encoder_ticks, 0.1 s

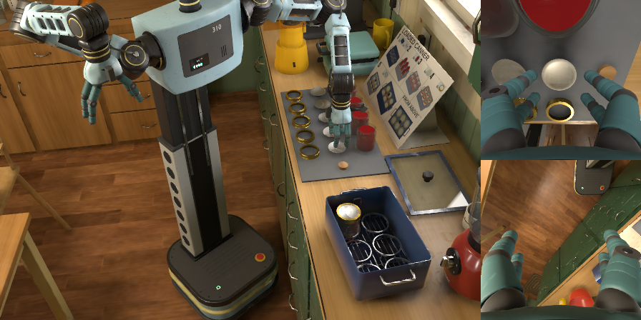R joints 41 134 -13 119 -44 101 102, 267 -397 1408, -1 0 -100, 0 100 0, 112, tips 19 -66 131, 19 66 131, -19 66 131, -19 -66 131. L joints 61 71 -92 110 -110 66 7, 391 316 982, 0 0 -100, 81 -59 0, 61, tips 19 39 131, 19 -39 131, -19 -39 131, -19 38 131. Torso joints 905. Base. Camera 1296 -765 2081, -62 44 -65, 63 77 -8
2509,3573,1900,3399,1550,3199,3211,112,19,-66,131,19,66,131,-19,66,131,-19,-66,131,2738,2860,1004,3302,792,2798,2128,61,19,39,131,19,-39,131,-19,-39,131,-19,38,131,905,0,0,2048

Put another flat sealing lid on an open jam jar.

2508,3572,1898,3398,1549,3199,3210,112,19,-66,131,19,66,131,-19,66,131,-19,-66,131,2738,2858,1004,3301,792,2799,2129,61,19,39,131,19,-39,131,-19,-38,131,-19,38,131,905,0,0,2048
